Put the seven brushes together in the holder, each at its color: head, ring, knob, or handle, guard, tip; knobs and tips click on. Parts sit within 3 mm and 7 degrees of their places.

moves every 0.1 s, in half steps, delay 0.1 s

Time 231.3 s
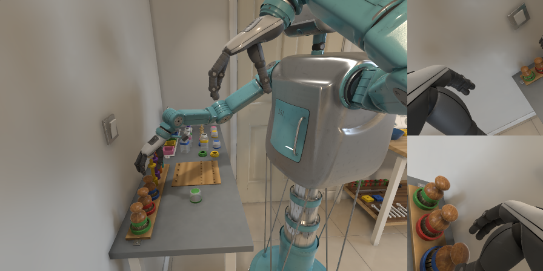C520 R442598434484599504425490434052t515513624i524580626m506580625e517564499 L518514362500600500598500521096t515512623i521394624m504394625e571505314

R582434502
R581434500
R579436500
R567446502
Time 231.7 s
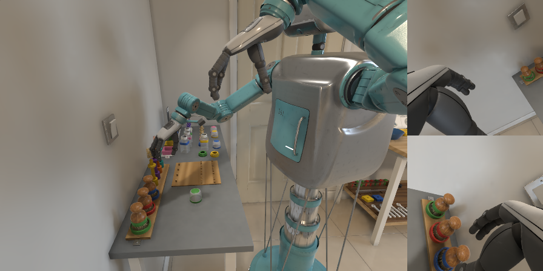C520 R460584435484599504425490434052t515513624i524580626m506580625e519565507 L518514362500600500598500521096t515512623i521394624m504394625e571505314

R548460501
R529476500
R512490499
hold
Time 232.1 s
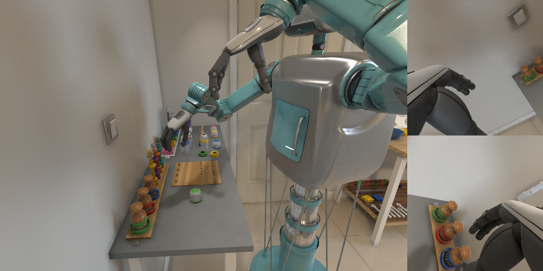C520 R469576435484599504425490434052t515513624i524580626m506580625e519565509 L518514362500600500598500521096t515512623i521394624m504394625e571505314

hold
hold
hold
hold
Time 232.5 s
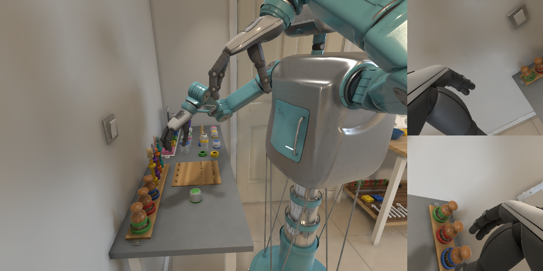C520 R469576435485599504425491434052t515513624i524580626m506580625e518564509 L518514362500600500598500521096t515512623i521394624m504394625e571505314

hold
hold
hold
hold
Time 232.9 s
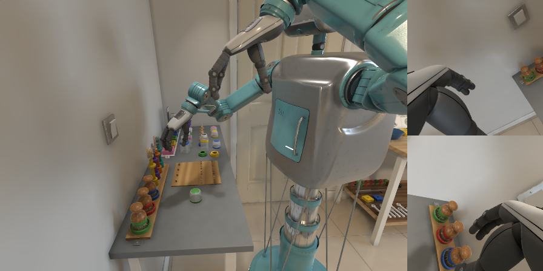C520 R469576435485599504425491434052t515513624i524580626m506580625e518564509 L518514362500600500598500521096t515512623i521394624m504394625e571505314

done
